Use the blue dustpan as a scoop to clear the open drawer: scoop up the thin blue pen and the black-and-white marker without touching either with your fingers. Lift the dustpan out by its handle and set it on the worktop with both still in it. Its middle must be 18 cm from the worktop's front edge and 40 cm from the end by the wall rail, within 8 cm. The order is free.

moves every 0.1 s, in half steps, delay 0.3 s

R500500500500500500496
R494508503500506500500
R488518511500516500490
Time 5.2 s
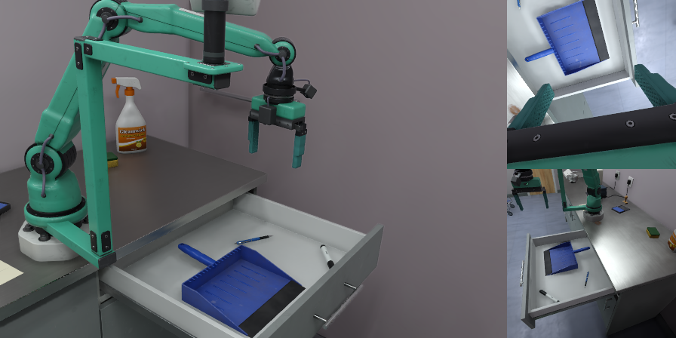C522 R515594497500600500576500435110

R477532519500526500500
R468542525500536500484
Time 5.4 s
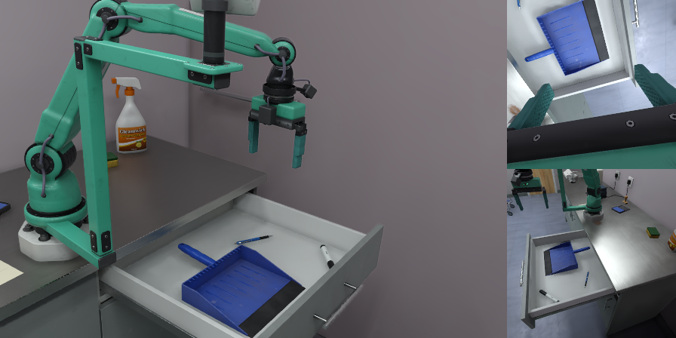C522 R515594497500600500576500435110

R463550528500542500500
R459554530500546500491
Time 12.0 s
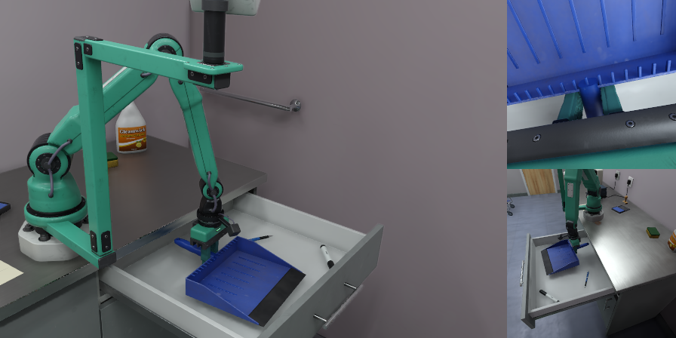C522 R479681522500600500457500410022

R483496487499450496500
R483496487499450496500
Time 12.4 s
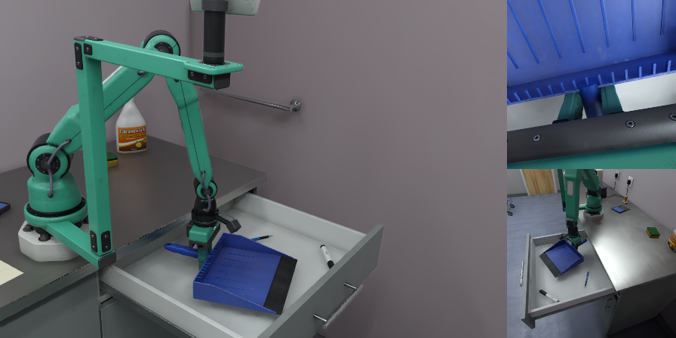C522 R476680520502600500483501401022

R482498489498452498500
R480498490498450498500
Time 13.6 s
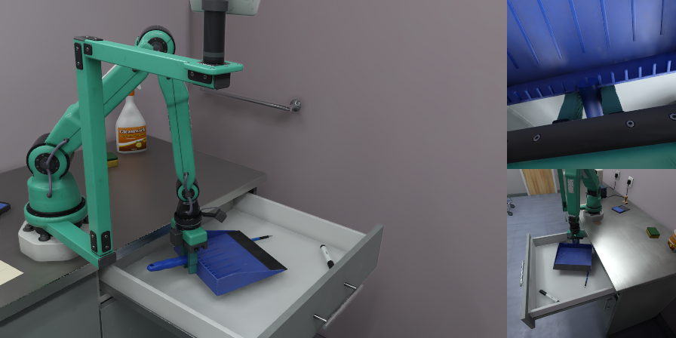C522 R466680515502600500561499421022

R483502497500474500500
hold
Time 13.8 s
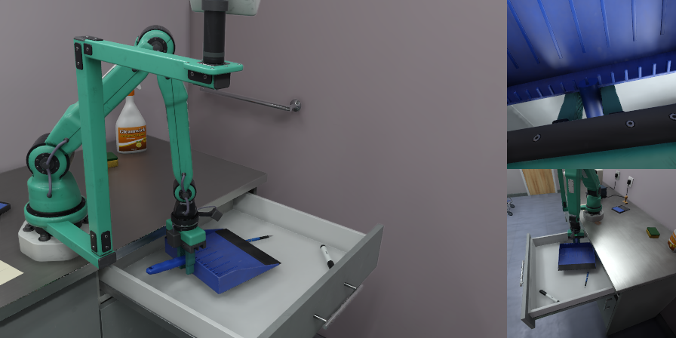C522 R464680514501600500571499430022

R498498500500494500500
hold
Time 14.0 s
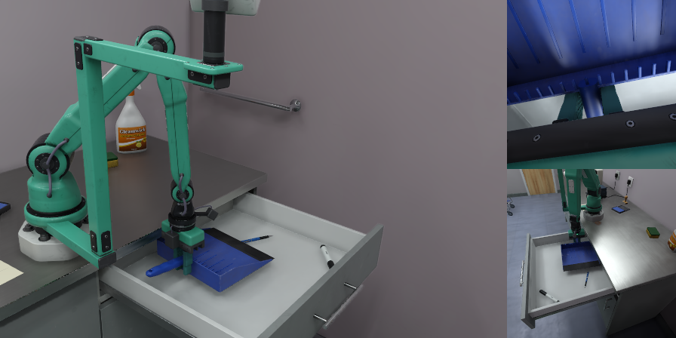C522 R462681514500600500578500438022

hold
hold
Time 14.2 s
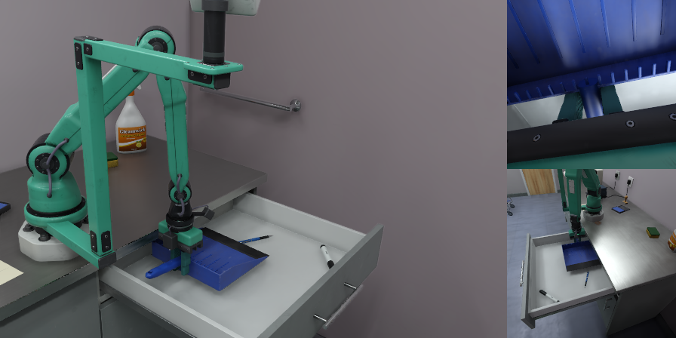C522 R461681514500600500581500441022

R500500500
R500504500
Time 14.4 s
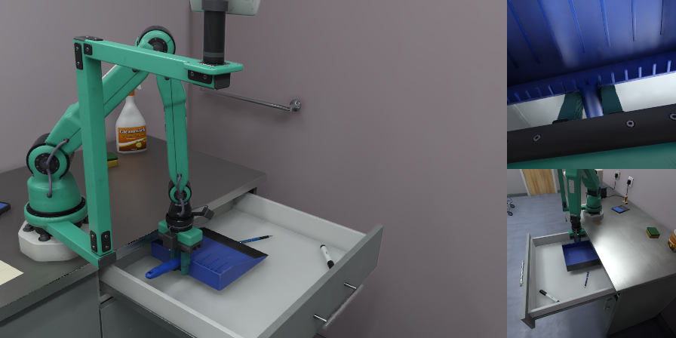C522 R461681514500600500581500441022

R500508500
R500512500
R500514500
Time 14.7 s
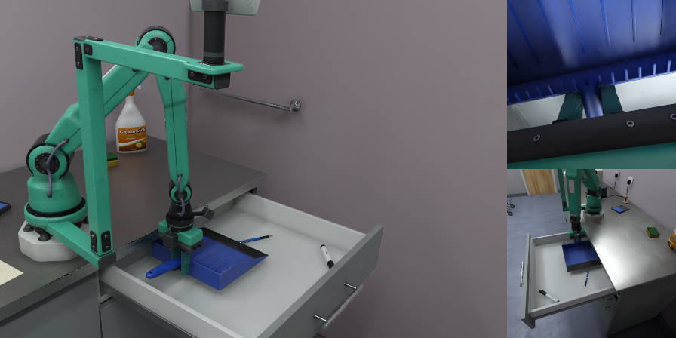C522 R461681514500600500581500441022

R500514500
R500514500
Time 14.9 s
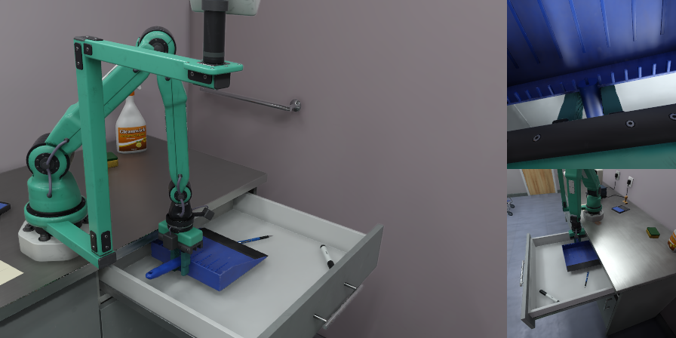C522 R461681514500600500581500441022

R500514500
R500514500
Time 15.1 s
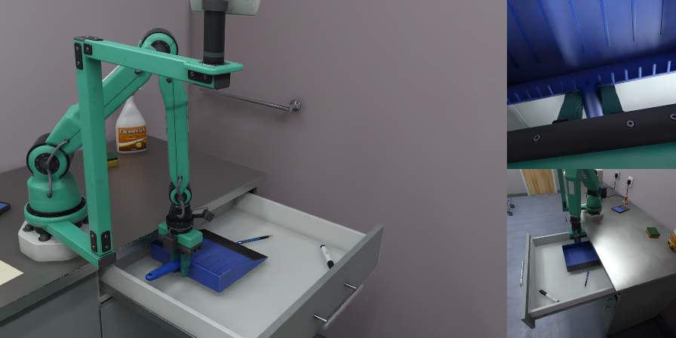C522 R461683514500600500581500441022

R500514500
R500514500
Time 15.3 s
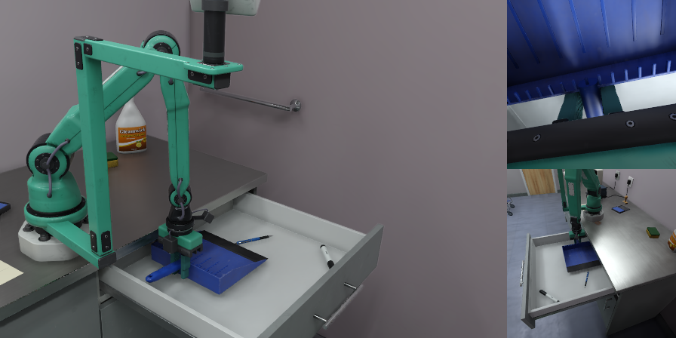C522 R461684514500600500581500441022

R500514500
R500514500
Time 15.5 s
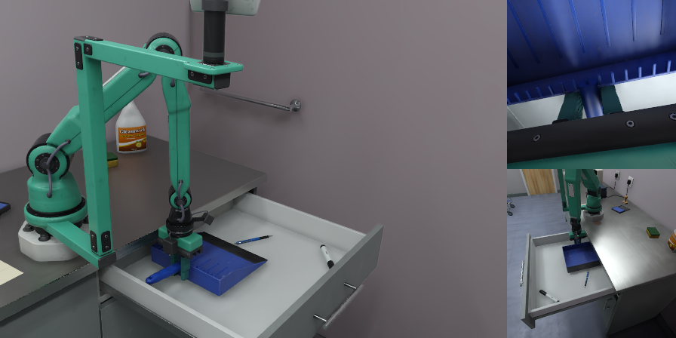C522 R461685514500600500581500441022

R500516500
R500516500
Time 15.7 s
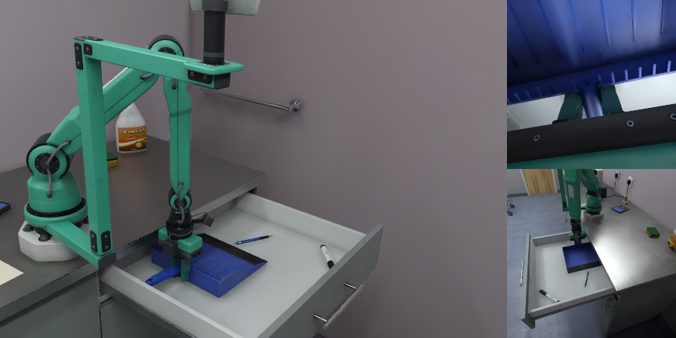C522 R461686514500600500581500441022

R500498500
hold
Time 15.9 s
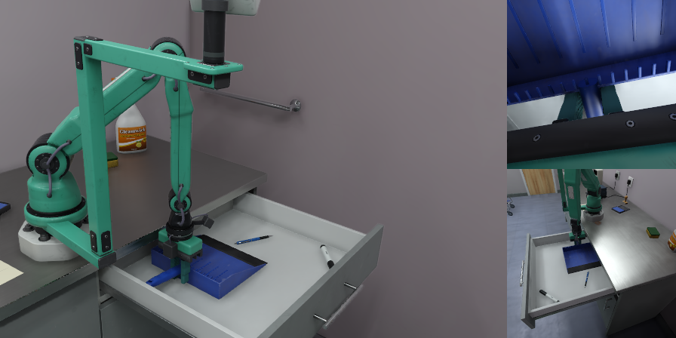C522 R461688514500600500581500441022

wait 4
R511498514
R522498530
R536498550502498498500
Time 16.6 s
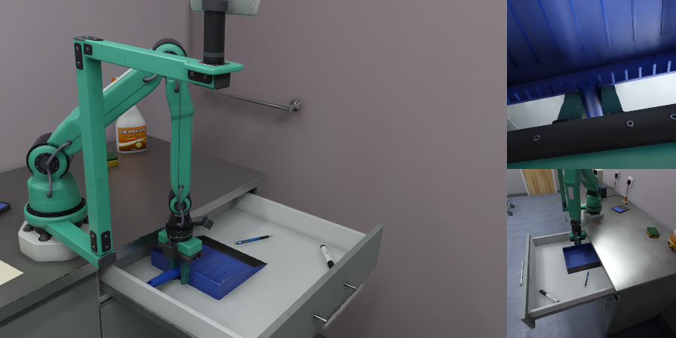C522 R461688514500600500581500441022

R545498563
R550498570
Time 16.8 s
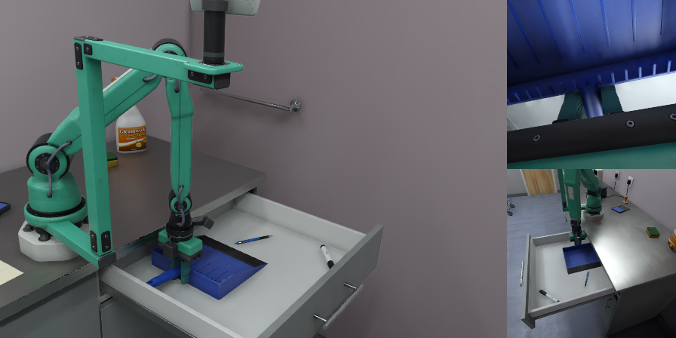C522 R462688515500600500581500441022

R553498573
R553498573
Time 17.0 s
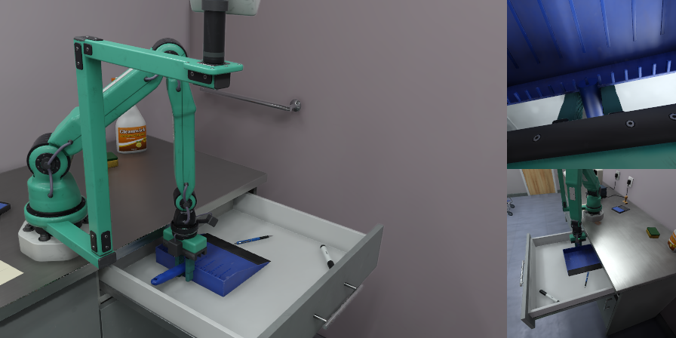C522 R465688520500600500581500442022

R553498573
R553500575
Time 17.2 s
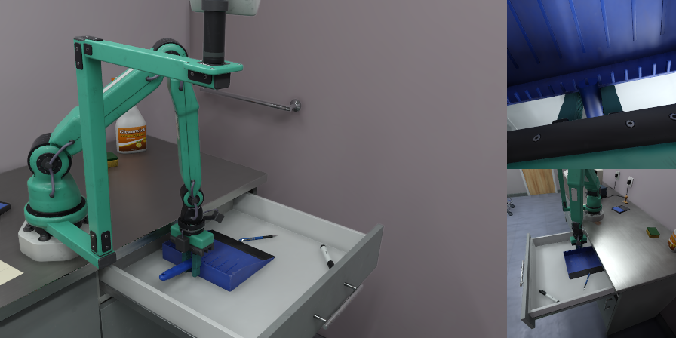C522 R469688525500600500581500442022

R553498575
R553498575
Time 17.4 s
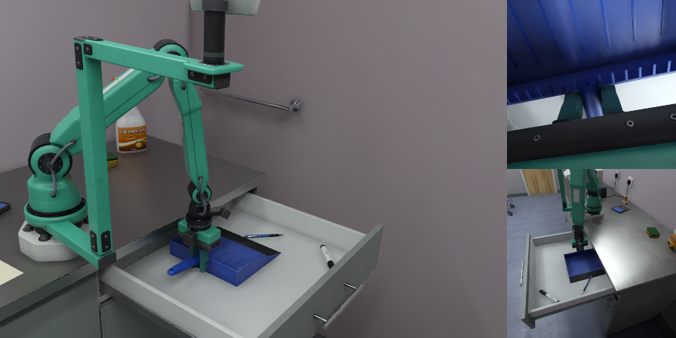C522 R474688531500600500581500442022

R553498573
R548498568
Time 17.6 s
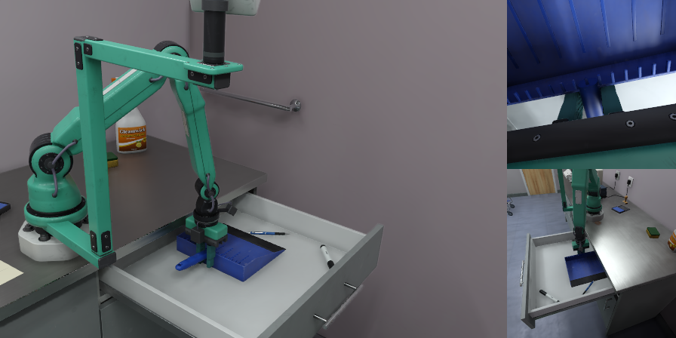C522 R478688537500600500581500442022

R544498561
R536498550
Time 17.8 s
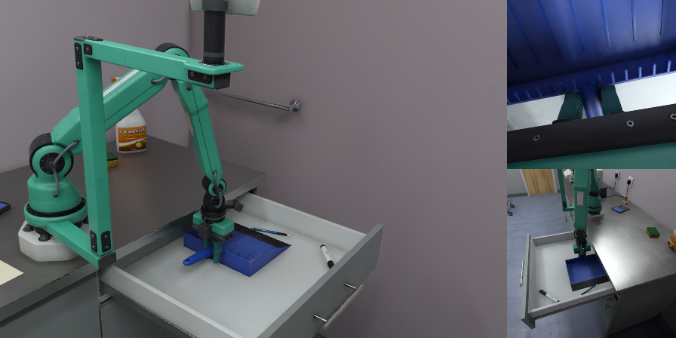C522 R482688543500600500581500442022

R530498541
R520498529
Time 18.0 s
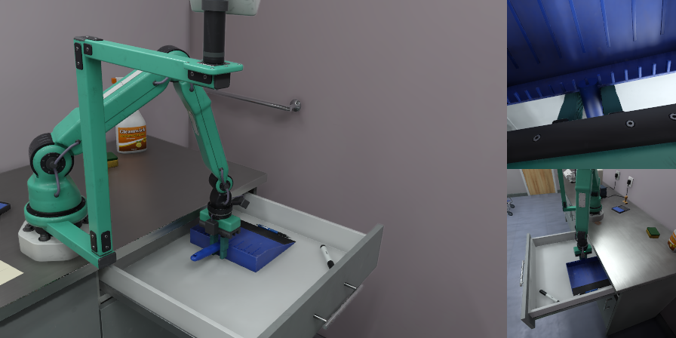C522 R485688548500600500581500442022

hold
hold
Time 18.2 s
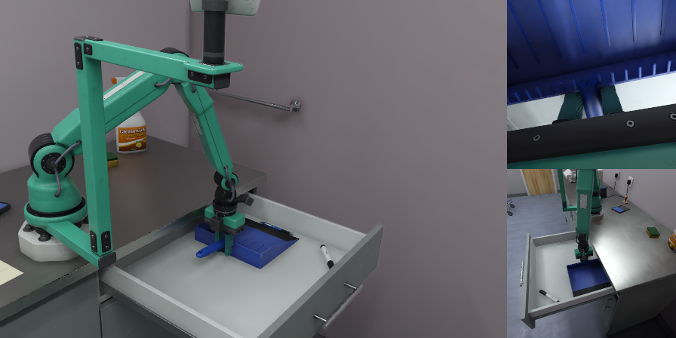C522 R488688551500600500581500442022

hold
hold
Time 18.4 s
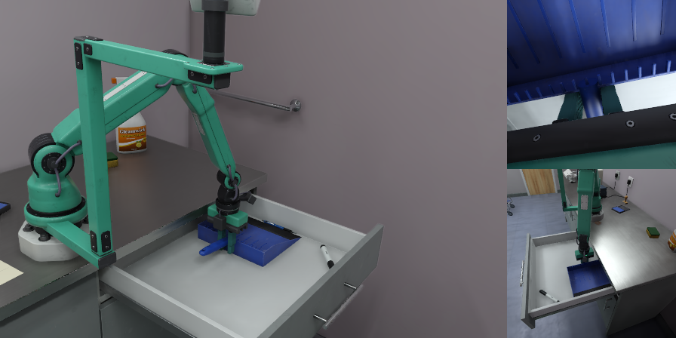C522 R489688553500600500581500442022

hold
hold
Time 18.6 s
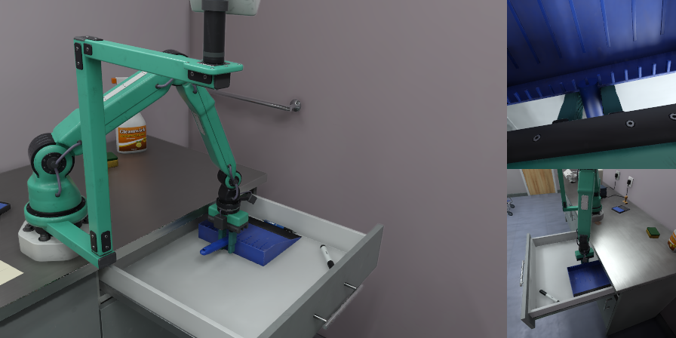C522 R489688553500600500581500442022

R503500504
R505500507
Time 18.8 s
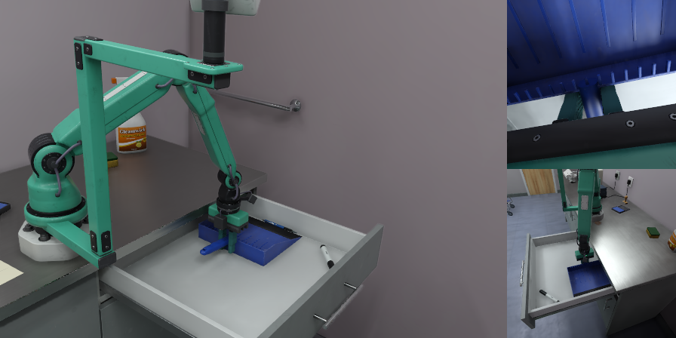C522 R489688553500600500581500442022

R508500511
R511498512
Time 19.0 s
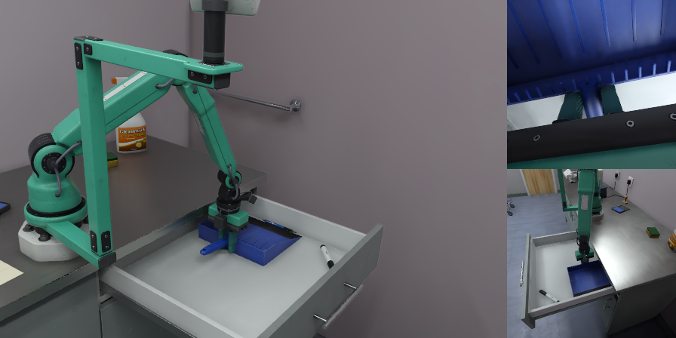C522 R490688553500600500581500442022

R509498513
R509498513
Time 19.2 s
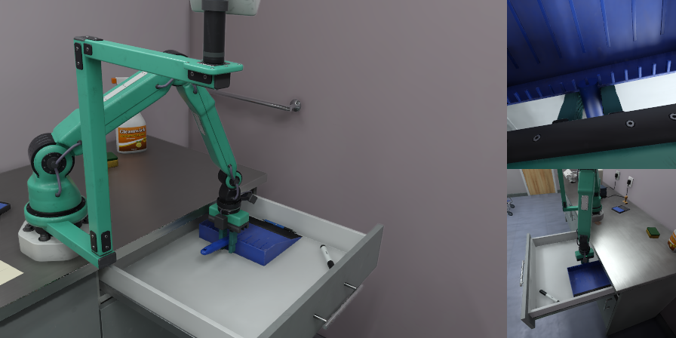C522 R490688554500600500581500442022

R500498500
hold
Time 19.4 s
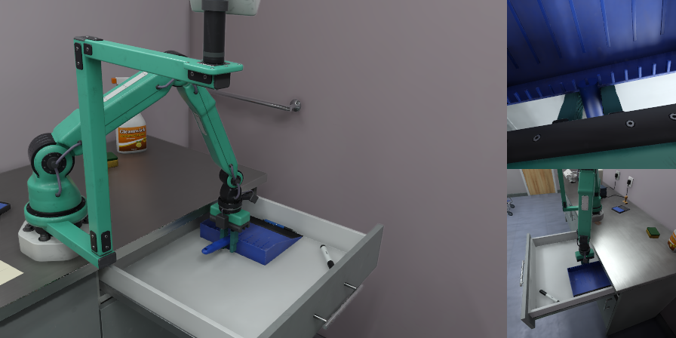C522 R491688555500600500581500442022

hold
hold
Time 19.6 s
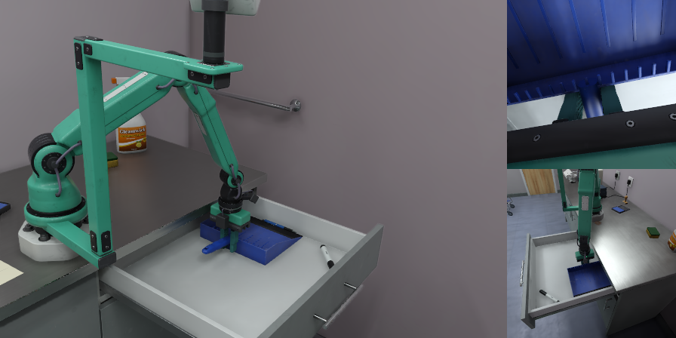C522 R491688555500600500581500442022

hold
hold
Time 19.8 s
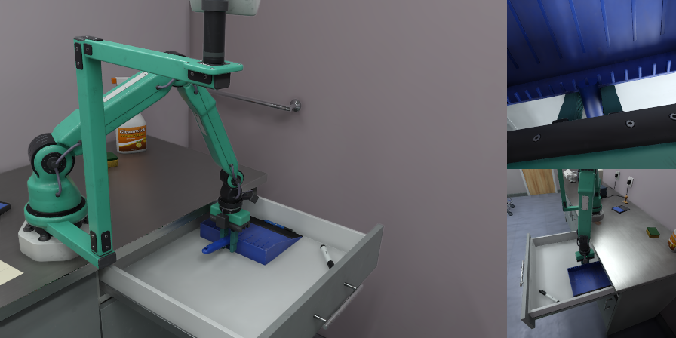C522 R491688555500600500581500442022

R505494495506500491500
R512488489511500482500
R520482486515500473500
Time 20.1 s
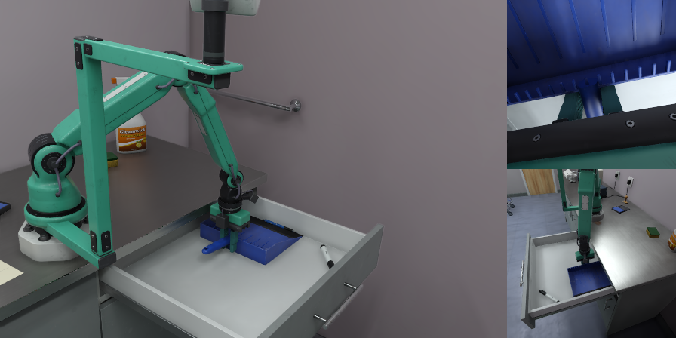C522 R491688555500600500581500442022

R523478483516500468500
R519480474517510470500
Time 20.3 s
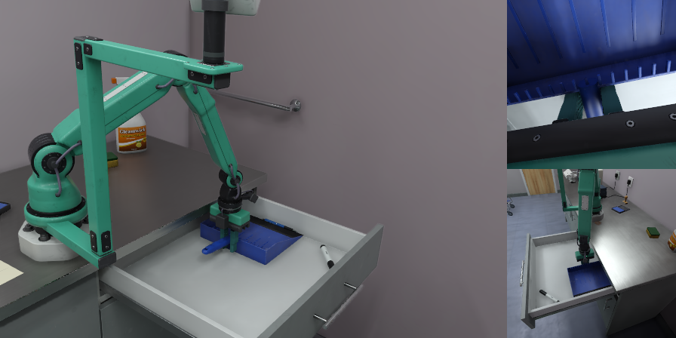C522 R491687554504600502581498442022

R515482464515520475500
R510488457515530483500
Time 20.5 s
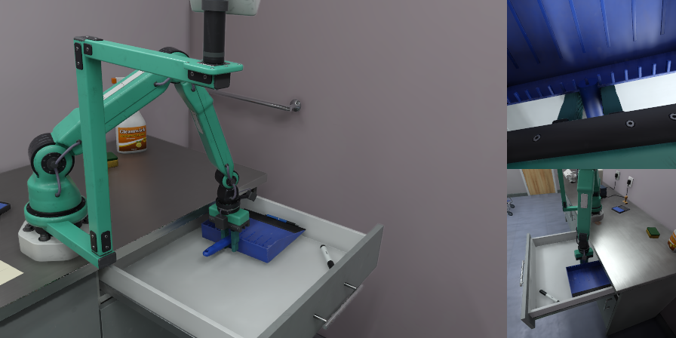C522 R493686553512599506581494441022

R508492458514536487500
R509496462514538489500
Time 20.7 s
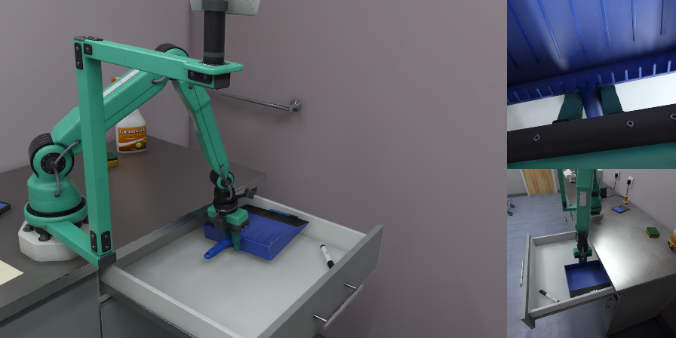C522 R494684550520598510578490438022

R510496466516538489500
R513494471516536487500
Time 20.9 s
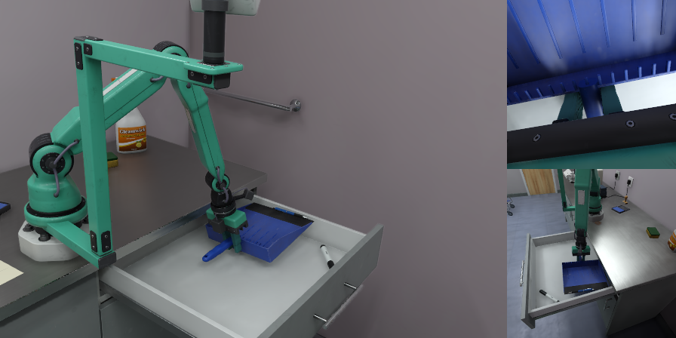C522 R495684547525596511571490431022

R514490477518536486500
R517488482520534486500
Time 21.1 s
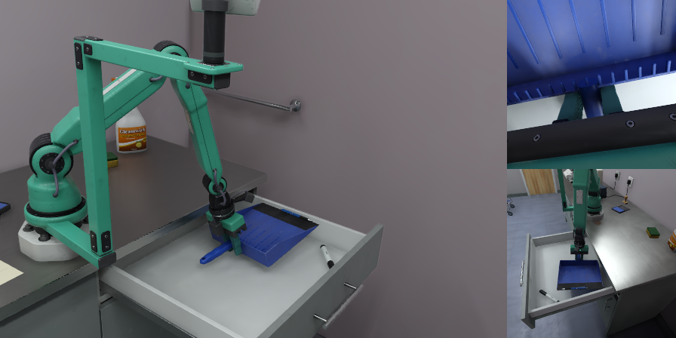C522 R496683544528595512563491423022

R520484488520534486500
R523476493521530482500
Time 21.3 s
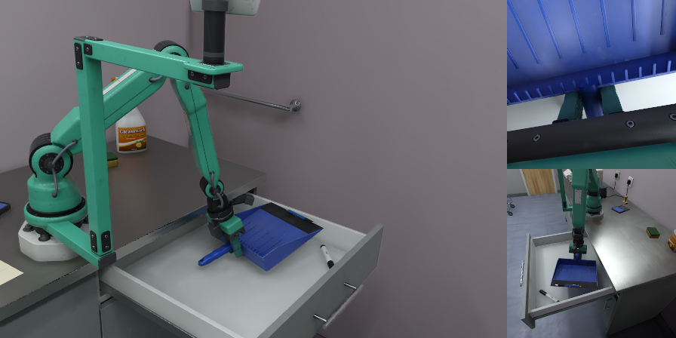C522 R497683542533594513555492417022

R524466499522526475500
R524454506521516469500
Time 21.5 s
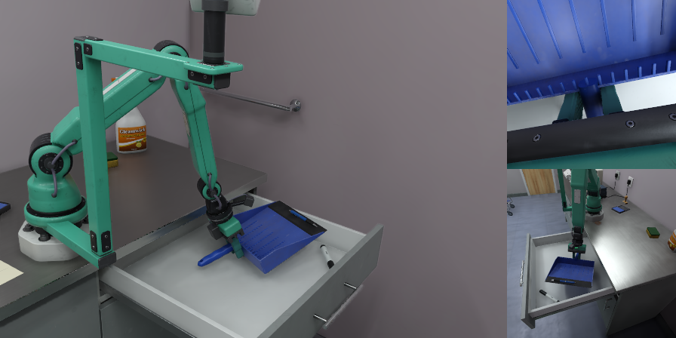C522 R498682540538592514546495411022

R523448512520508466500
R519446515517502464500
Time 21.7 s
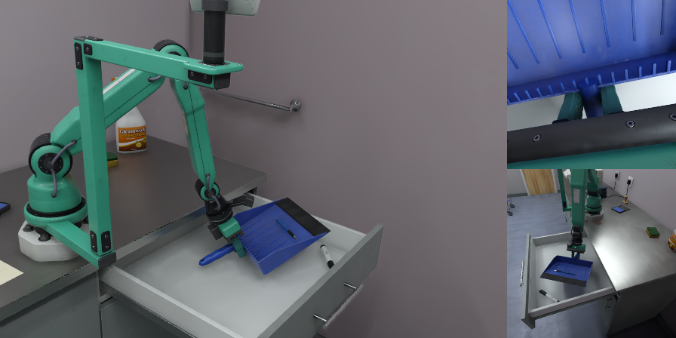C522 R500680540544588516539497408022

R517450515514500467500
R512464512510500476500
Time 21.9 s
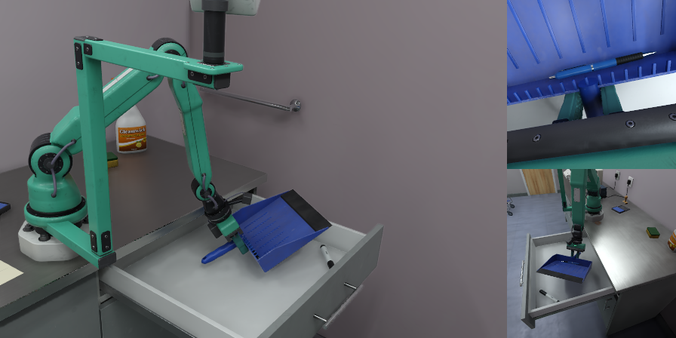C522 R502676541552583519535499406022

hold
hold
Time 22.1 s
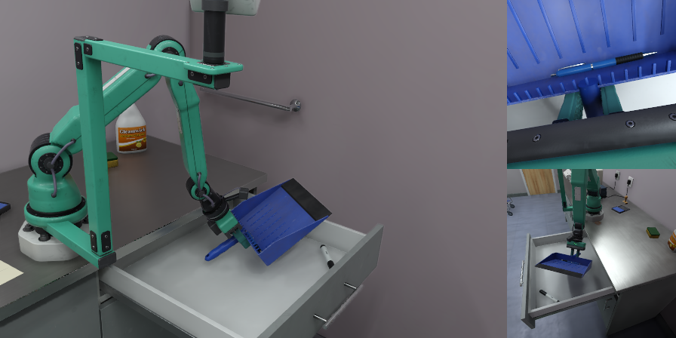C522 R504672542560577522535500406022

R500496502502500498500
hold
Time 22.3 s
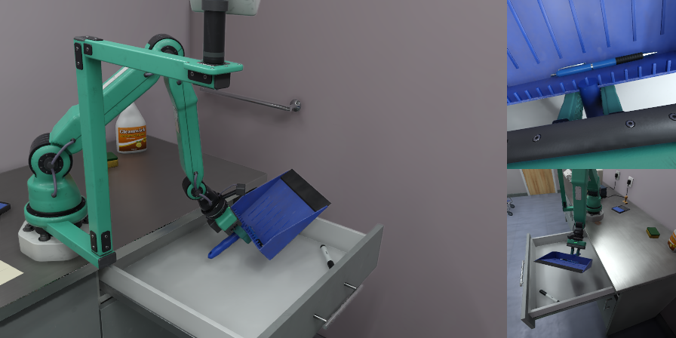C522 R504670543563574524535500406022

hold
R497504484491496506500
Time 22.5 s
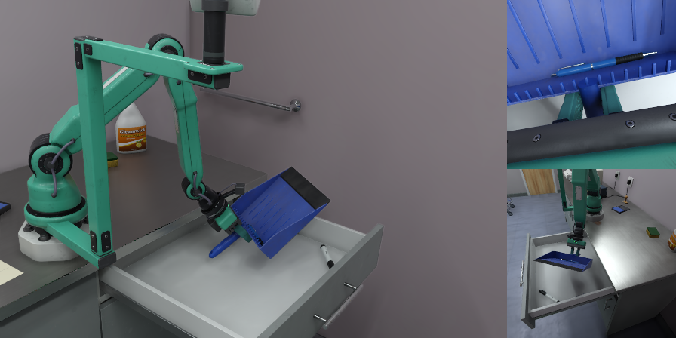C522 R504669543564573524535500406022

R495510464482492512500
R493516444473488519500
R493520432469486527500
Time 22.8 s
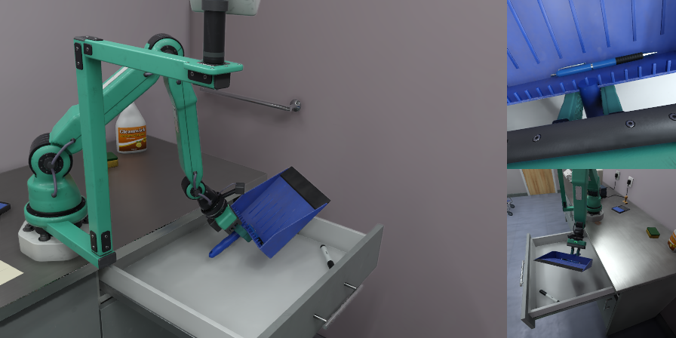C522 R504670543563574524535500406022

R493522424467482531500
R493522420468480533500
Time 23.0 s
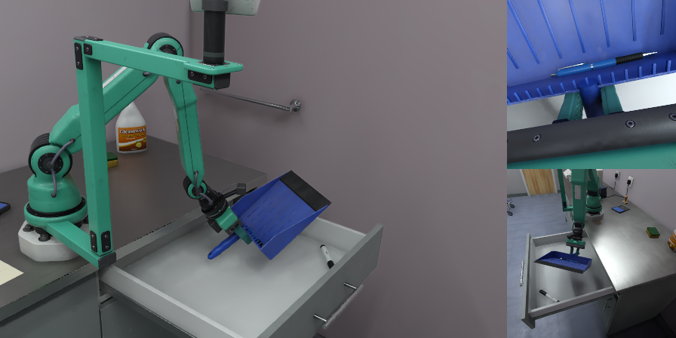C522 R504671539559578520538495408022

R492522416470478534500
R493520414472478536500
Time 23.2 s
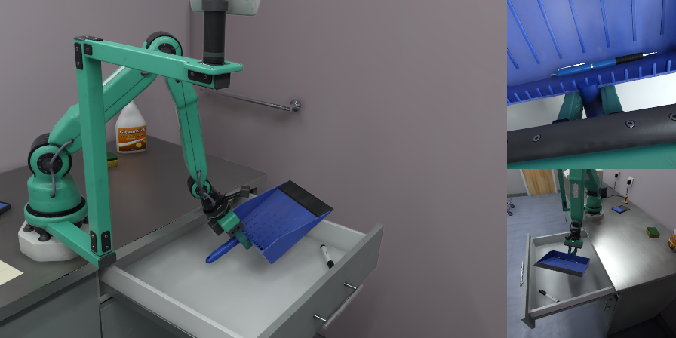C522 R503673533551585515543490410022

R495520413477476537500
R497520413479474539500
